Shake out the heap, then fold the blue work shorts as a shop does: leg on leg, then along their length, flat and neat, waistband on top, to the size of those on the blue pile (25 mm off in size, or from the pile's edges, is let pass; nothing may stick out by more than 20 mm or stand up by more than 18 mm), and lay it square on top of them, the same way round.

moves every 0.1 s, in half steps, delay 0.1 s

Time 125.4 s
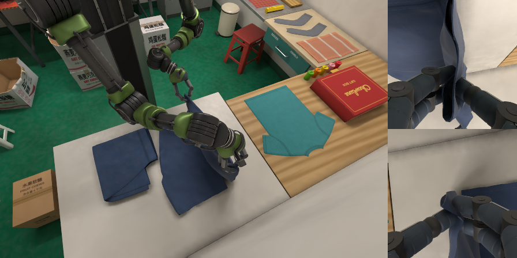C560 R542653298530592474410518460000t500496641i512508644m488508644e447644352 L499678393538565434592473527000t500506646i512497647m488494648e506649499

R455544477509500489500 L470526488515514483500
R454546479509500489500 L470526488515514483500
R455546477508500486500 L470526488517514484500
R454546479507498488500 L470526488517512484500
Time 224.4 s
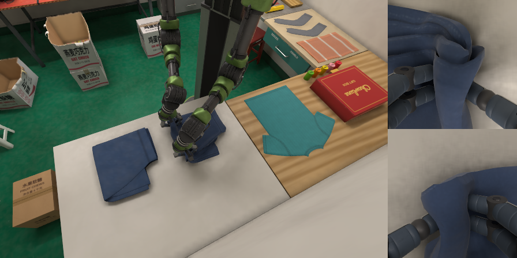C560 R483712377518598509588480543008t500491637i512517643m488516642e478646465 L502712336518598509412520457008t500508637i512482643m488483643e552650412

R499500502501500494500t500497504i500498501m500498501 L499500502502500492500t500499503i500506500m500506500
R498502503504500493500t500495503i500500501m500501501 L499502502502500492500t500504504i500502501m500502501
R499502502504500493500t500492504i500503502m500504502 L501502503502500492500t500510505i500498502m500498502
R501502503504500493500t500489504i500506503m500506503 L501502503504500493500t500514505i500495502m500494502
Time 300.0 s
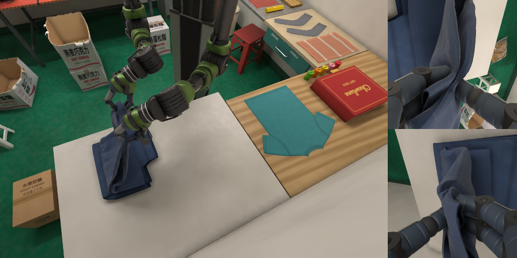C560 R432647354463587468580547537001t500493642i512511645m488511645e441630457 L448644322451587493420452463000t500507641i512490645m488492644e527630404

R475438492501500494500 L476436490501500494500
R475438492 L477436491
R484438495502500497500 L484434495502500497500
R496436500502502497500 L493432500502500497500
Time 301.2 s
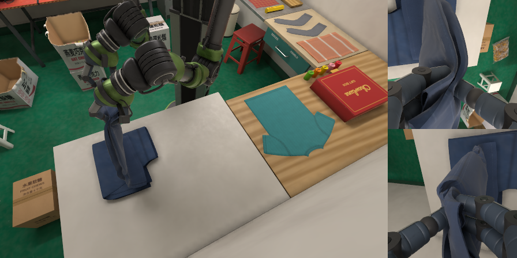C560 R429615353469591471583541538001t500493642i512511645m488511645e445626440 L445611320458590495417459462000t500506641i512490645m488492645e516624385

R508432507 L509430505502500497500
R508434507502500497500 L508430507
R509434508 L508430507502502497500
R511438509500500496500 L511434509
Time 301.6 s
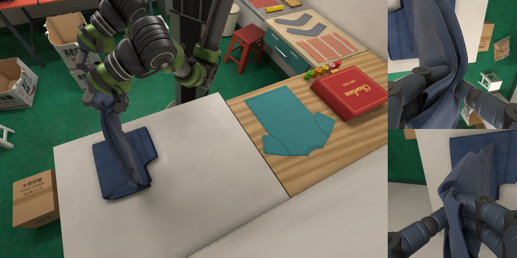C560 R431604353471591471584539538001t500493642i512511645m488511645e448622432 L446600321459591496416461461000t500506641i512490645m488492645e512620378

R526456516 L526452516
R540476522 L542474523
R551492528 L552490527
R552498529 L553496528
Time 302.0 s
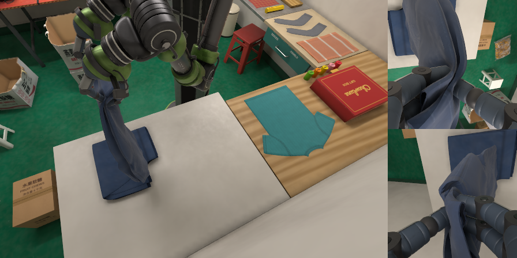C560 R435597355472592472584537539001t500493642i512511645m488511645e451621429 L451593323460592497416462462000t500506641i512490645m488492645e513619376

R544498524 L544498524
R531500519 L533498518
R517500510 L517498510
R506500506
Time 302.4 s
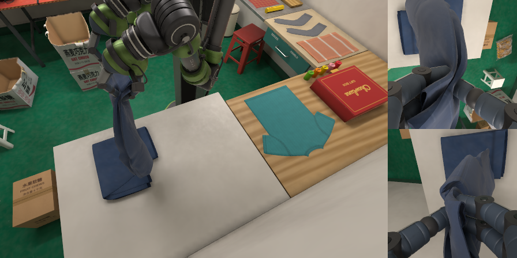C560 R442597359472592472584538539001t500493642i512511645m488511645e453621431 L458593327460591497416462462000t500506641i512490645m488492645e516620378

hold
hold
hold
hold
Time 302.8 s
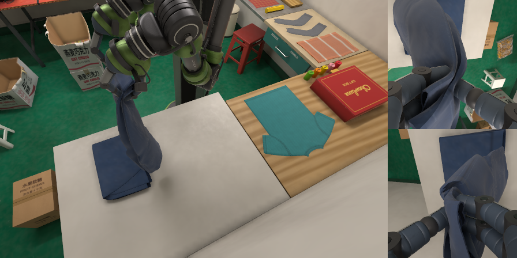C560 R443597359472592472584537539001t500493642i512511645m488511645e454621431 L459593327460592497416462462000t500506641i512490645m488492645e516620378

hold
hold
hold
hold
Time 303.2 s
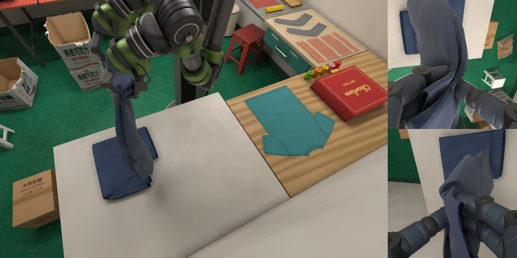C560 R443597359472592472584537539001t500493642i512511645m488511645e454621431 L459593327460592497416462462000t500506641i512490645m488492645e516620378

hold
hold
hold
hold
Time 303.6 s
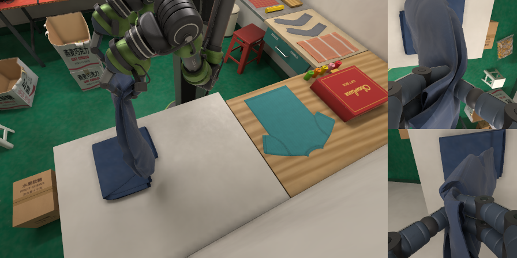C560 R443597359472592472584537539001t500493642i512511645m488511645e454621431 L459593327460592497416462462000t500506641i512490645m488492645e516620378

hold
hold
hold
hold
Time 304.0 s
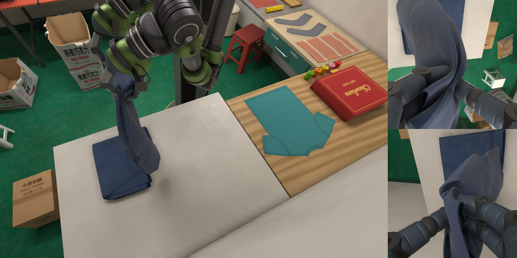C560 R443597359472592472584537539001t500493642i512511645m488511645e454621431 L459593327460592497416462462000t500506641i512490645m488492645e516620378

hold
R498502503 L498502503
R498508503 L496508502
R496518502 L495516501499500497500
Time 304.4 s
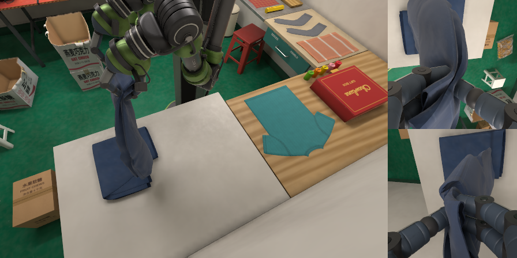C560 R443597359472592472584537539001t500493642i512511645m488511645e453621431 L458593327460592497416462462000t500506641i512490645m488492645e516621378

R495524501 L491522499
R491530499501500498500 L489528498
R491532499 L488532497501500498500
R489534498 L486534496
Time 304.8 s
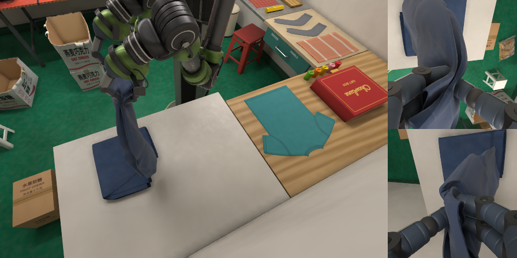C560 R442602359473592472585537539001t500493642i512511645m488511645e452623434 L457597326461592497415463462000t500506641i512490645m488492645e516622381

R487532499501500498500 L484530495501500498500
R480526495502500497500 L476522493501500498500
R470516491501500494500 L469514490500500496500
R463510487 L463508487501498494500
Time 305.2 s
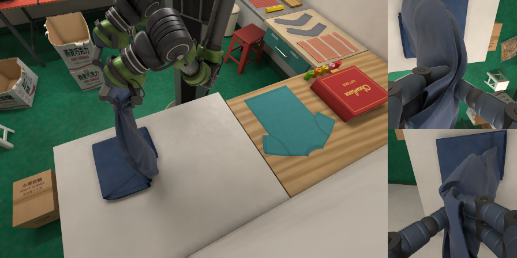C560 R439607358474593473585535539001t500493642i512511645m488511645e449624436 L454602325462593499415465462000t500506641i512490645m488491645e516622382

R460508485501500494500 L460506485
R460506485503500495500 L460506485503500495500
R460506485503500495500 L462506486502500497500
R462506486502500497500 L462504486501500494500
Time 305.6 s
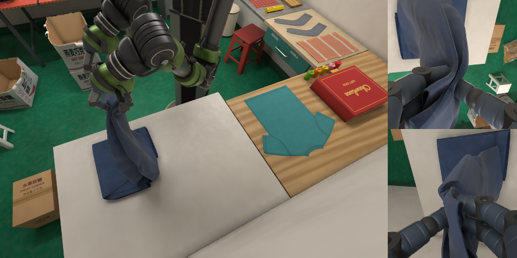C560 R433609355477594475586532539001t500493642i512511645m488511645e446623434 L447604322465594500414468461000t500506641i512490645m488491645e512620379

R463508487500500496500 L464508485
R462514489501500494500 L463512487501500494500
R462522489501500494500 L465522488503500495500
R465528488502500492500 L465526488503500495500
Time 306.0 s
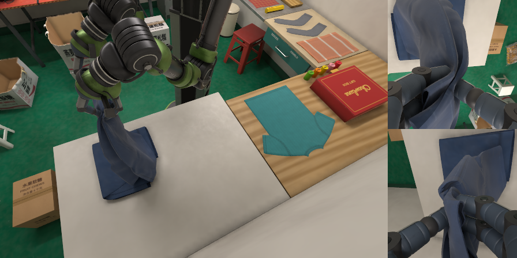C560 R427611352480595476587529540001t500493642i512511645m488511645e443623433 L441606319469595501413471460000t500506641i512490645m488491645e508618377

R467530489 L465528488501500494500
R467530489501502494500 L466528486501500494500
R467530489503500495500 L468530487501500494500
R467530489504500493500 L468530487503500495500
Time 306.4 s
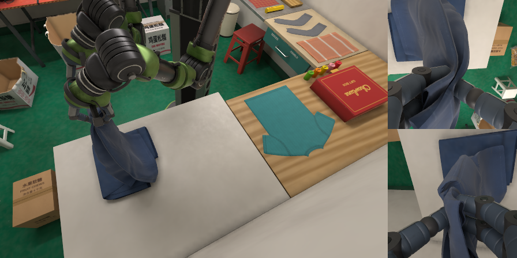C560 R421616349483596477588525540001t500493642i512511645m488511645e440624434 L435611316472596503412475460000t500506641i512490645m488491645e505617376

R467530489504500493500 L467528489501500494500
R467530489502500492500 L467528489502500492500
R467532489501500494500 L468530487502500492500
R467532489501500494500 L468532487504500493500
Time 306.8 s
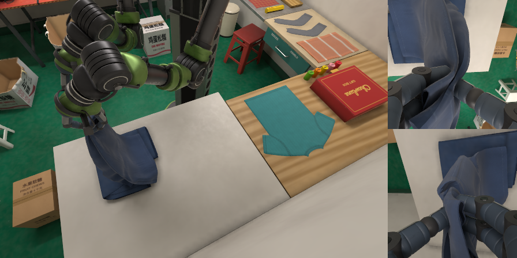C560 R415621347488597479589520541001t500493642i512511645m488511645e437624434 L430617314476597504411480460000t500506641i512490645m488491645e502615375

R467534489501500494500 L468532487503500495500
R468534487502500492500 L468532487501500494500
R468534487502500492500 L470534488501500494500
R467532489502500492500m500479490 L468532487501500494500i500520490
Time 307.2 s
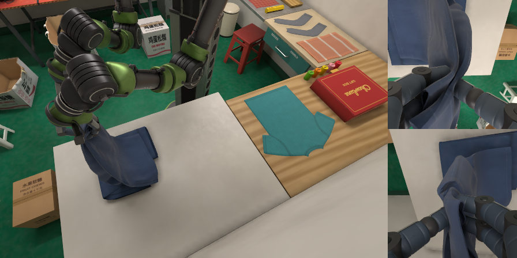C560 R410628344492598481590516541001t500493642i512511645m488511645e435624434 L424623311480598506410484459000t500506641i512490645m488491645e499613374

R467532489502500492500 L467532489502500492500
R467532489 L468532487
R468534487503500495500 L468532487502500492500
R468534487503500495500 L470532488503498495500
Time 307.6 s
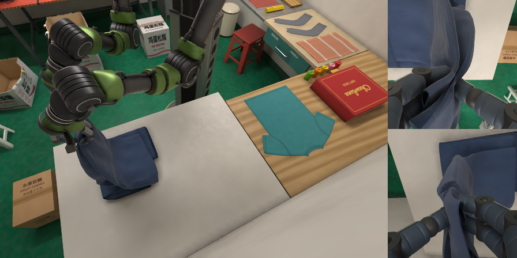C560 R404633342496598483590511541001t500493642i512511645m488511645e432623433 L419629309484598508409489459000t500506641i512490645m488491645e495610372

R468534487504500493500 L470532488504500493500
R467532489502500492500 L470532488503500495500
R467532489502500492500 L468532487501500494500
R468532487501500494500 L468532487501500494500
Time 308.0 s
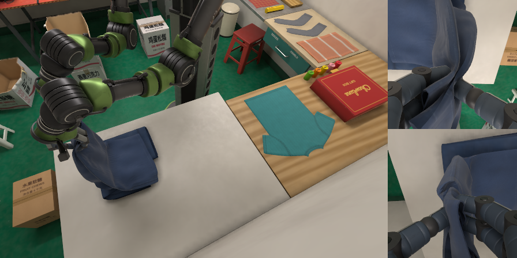C560 R399639339500599485591507542001t500493642i512511645m488512645e430622432 L413635306488599510409493459000t500506641i512490645m488491645e491606370

R470534488501500494500 L468532487502500492500
R471532490501500494500 L471530487
R473528491503502495500 L474526489503500495500
R476522493503502495500 L481522493
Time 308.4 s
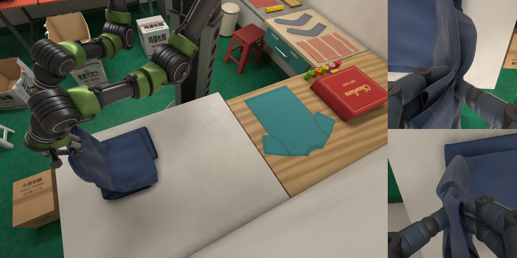C560 R393645337504599486591502542001t500493642i512511645m488512646e427621430 L408641304492599512409498459000t500506641i512490645m488491645e487601367

R484516495 L484514495500500496500
R492508498 L492508498m500519490
R497502501
hold
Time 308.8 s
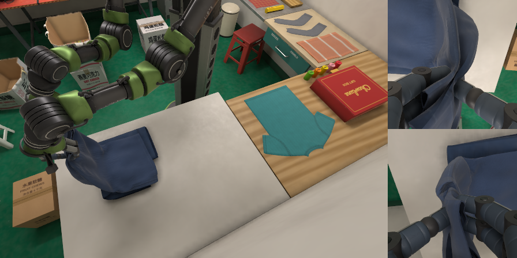C560 R391648336506599488591500541001t500494642i512511645m488512646e426621429 L405644303495599513409500459000t500506641i512490645m488491645e484598365

L503498502
hold
hold
hold
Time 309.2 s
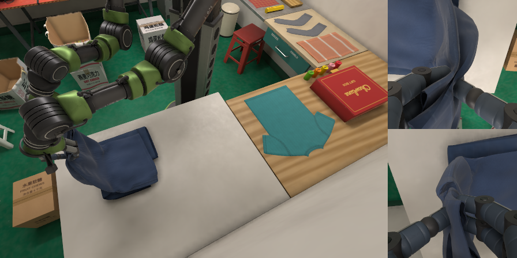C560 R390648336505599488591500541001t500494642i512511645m488512646e426621429 L405644303495599512409500459000t500506641i512490645m488491645e484598365

hold
R503498502
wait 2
R502492501 L501492503
R501488503 L501486503
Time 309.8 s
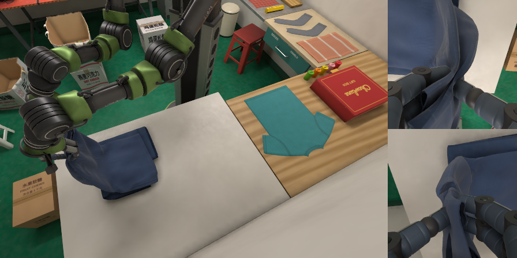C560 R391648336505599488591500541001t500494642i512511645m488512646e426621429 L405644303495599512409500459000t500506641i512490645m488491645e484598365

R498482503 L498478503
R497478505 L497472505
R497472505 L495466504
R497470505 L494462506
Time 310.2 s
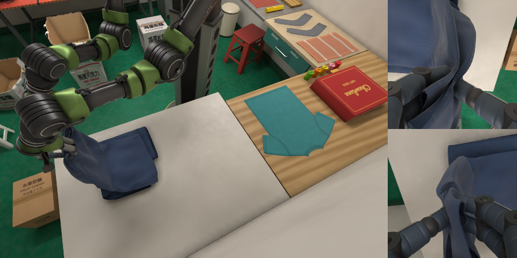C560 R390645336505599488591500541001t500494642i512511645m488512646e426620428 L405640303495599512409500459000t500506641i512490645m488491645e484597365

R495468504 L492460505
R495468504 L492460505
R495466504 L494460506
R497466505 L495460504
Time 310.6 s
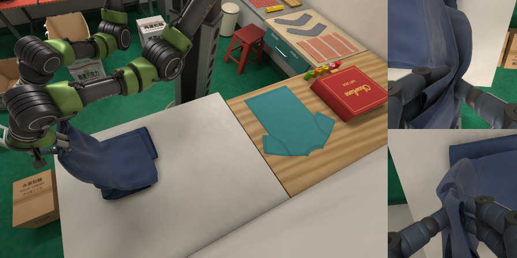C560 R389640336505599487591500541001t500494642i512511645m488512646e425619427 L403634303495599512409500459000t500506641i512490645m488491645e482596365

R497468505 L495462504
R497472505 L497464505
R498478503 L497470505
R500482504 L498476503
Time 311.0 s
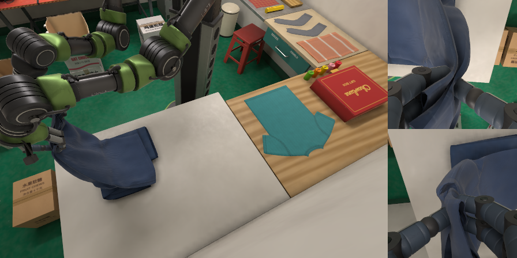C560 R388635337505599487591500541001t500494642i512511645m488512646e424619425 L402628304494599512409500459000t500506641i512490645m488491645e481594364

hold
hold
hold
hold
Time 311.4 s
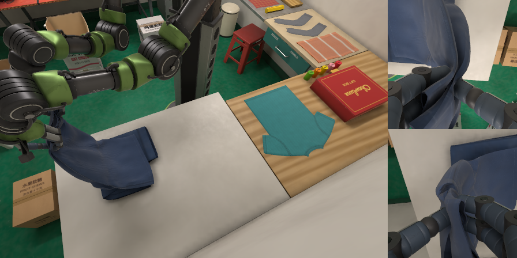C560 R388634337505599487591500541001t500494642i512511645m488512646e424618425 L402627304495599512409500459000t500506641i512490645m488491645e481593364

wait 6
R499498502 L500494500
L496494500
R496496500 L492492498
R496496500 L488490497
R494494499 L484488495
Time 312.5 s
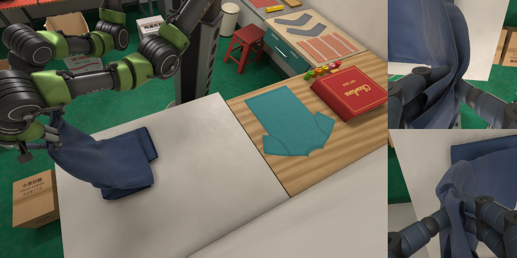C560 R388634337505599488591500541001t500494642i512511645m488512646e423618425 L401627304495599512409500459000t500506641i512490645m488491645e480592363

R494494499 L483488494
R494494499 L483488494
R494496499 L483488494
L488490497
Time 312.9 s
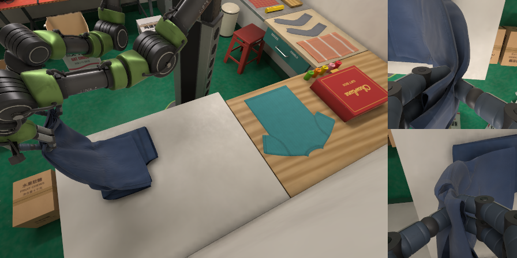C560 R386633336505599487591500541001t500494642i512511645m488512646e423617424 L397625302495599512409500459000t500506641i512490645m488491645e477588362

R497498501 L492490498
L496494500
hold
L502496501
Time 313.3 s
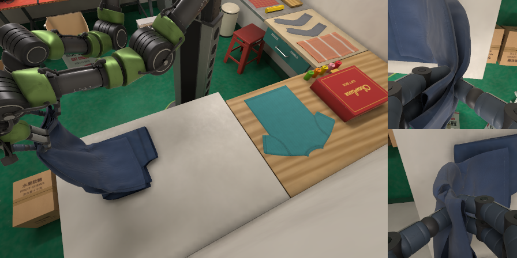C560 R386633336505599487591500541001t500494642i512511645m488512646e423617423 L395624302495599512409500459000t500506641i512490645m488491645e476586361

hold
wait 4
R502504504 L505502503
R502510504 L507510504
R502520504 L510520503
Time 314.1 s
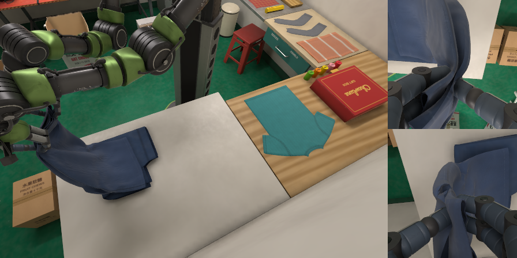C560 R386634336505599487591500541001t500494642i512511645m488512646e423617424 L396625302495599512409500459000t500506641i512490645m488491645e476587362

R502526504 L513526506
R505534503 L515534507
R507536504 L518538509
R512538507 L521540508
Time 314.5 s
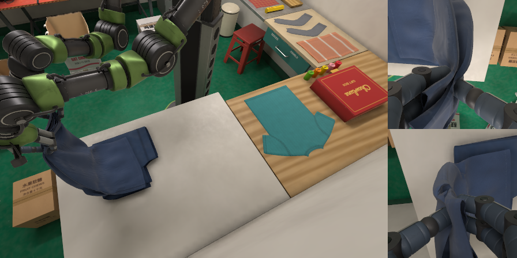C560 R386639336505599488591500541001t500494642i512511645m488512646e423619426 L397631303495599512409500459000t500506641i512490645m488491645e478590363

R514538508 L523540509
R517538510 L524540510
R520536510 L523540512
R523534512 L525538513
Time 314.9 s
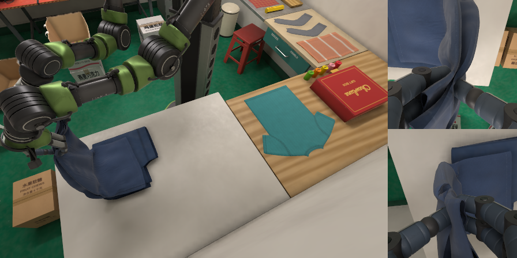C560 R388646337505599487591500541001t500494642i512511645m488512646e425621429 L401638304495599512409500459000t500506641i512490645m488491645e481595365

R525534513 L525538513
R527532514 L528538512501500503500
R528530515499500502500 L529536513
R530528516498498503500 L531536514500500504500
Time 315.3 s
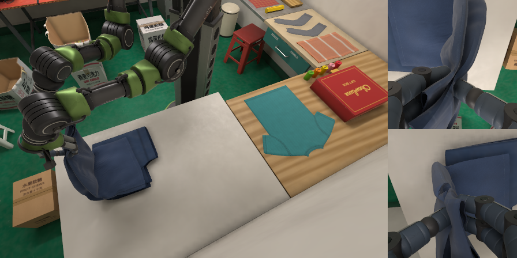C560 R392652339505599487591500541001t500494642i512511645m488512646e427623433 L405645306494599512409499459000t500506641i512490645m488491645e485600368

R532526517497500505500 L533534515497500505500
R533526518496500507500 L535534516496500507500
R533524518495500509500 L536532517497500510500
R533524518495500511500 L536530517497500510500
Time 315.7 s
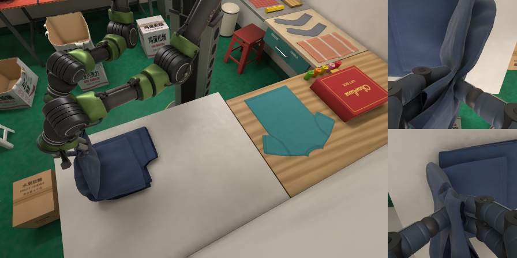C560 R397656342502599485591505541001t500494642i512511645m488512646e431625439 L410651308490599511409495459000t500506641i512490645m488491645e491608372

R535524516495500511500 L536530517495500511500
R535522516494500513500 L538530518494500513500
R533524518493500515500 L538528518493500515500
R533522518492500516500 L538526518492500516500
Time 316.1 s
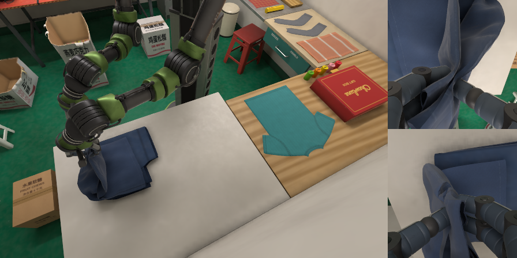C560 R403660344494598482590513541001t500493642i512511645m488512646e434627445 L416656311483598507410487459000t500506641i512490645m488491645e499615378

R535524519492500516500 L540526519492500516500
R536524517492500516500 L540528519492500516500
R535524516491500518500 L541528518492500516500
R533526518491500518500 L538528518493500519500
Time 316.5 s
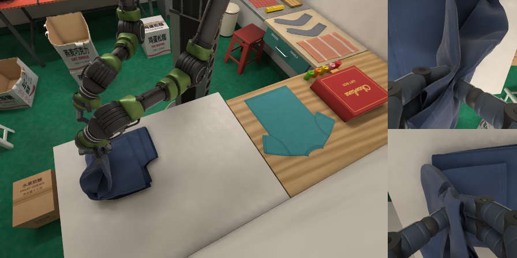C560 R408665347485596478589523540001t500493642i512511645m488511645e437629452 L422661314474596503411477460000t500506641i512490645m488491645e508621385

R533526518490500520500 L539526517492500521500
R533526518492500521500 L538528518492500521500
R532526517490500520500 L538528518490498520500
R532528517490500520500 L538530518490498520500
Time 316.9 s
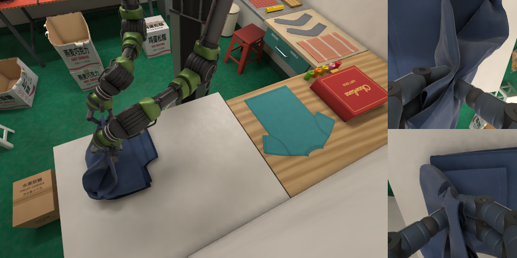C560 R413669349474593473585535539001t500493642i512511645m488511645e438630457 L428666316463593498415465461000t500506641i512490645m488491645e516626393

R532530517490500520500 L538530518490500520500
R532530517492500521500 L536530517492500521500
R530528516493500519500 L536532517492500521500
R530530516491500518500 L535534516493500519500
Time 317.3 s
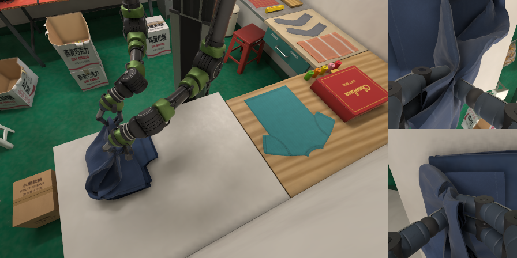C560 R418674352463587468580547536001t500493642i512511645m488511645e439630461 L434671319452588493420453463000t500506641i512490645m488491645e523629401

R528532515491500518500 L535534516491500518500
R528532515491500518500 L533534515491500518500
R528532515491500518500 L533536515491500518500
R527532517492500516500 L531536514491500518500
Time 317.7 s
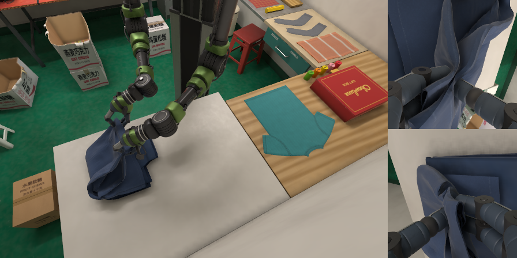C560 R423680354454581464575557534001t500493642i512511645m488511645e440631463 L439677321443582489425443466000t500506641i512490645m488491645e528630407

R526532516492500516500 L533536515492500516500
R526532516493500515500 L531536514493500515500
R523532512494500513500 L529534513494500513500
R517522510 L520524510
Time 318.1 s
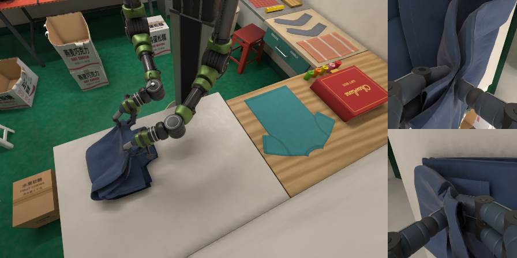C560 R427685356447575461569565531001t500493642i512511645m488511645e440630462 L444683323436576486430435468000t500506641i512490645m488491645e531631411

hold
L503502502499500502500
hold
hold
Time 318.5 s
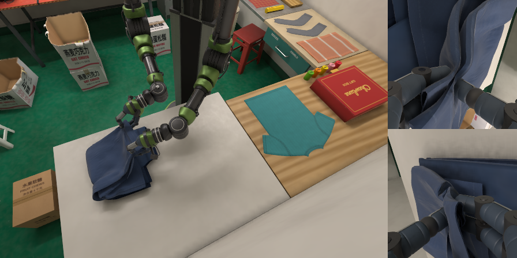C560 R428687356446574460568566531001t500493642i512511645m488511645e441630461 L445685324435574485432434469000t500506641i512490645m488491645e532631412

hold
R508512507498500503500 L509512505498500503500
R515524509498500508500 L517524510496500507500
R522534514497500510500 L525536513498500508500
R525534513496500507500 L527538514498500508500
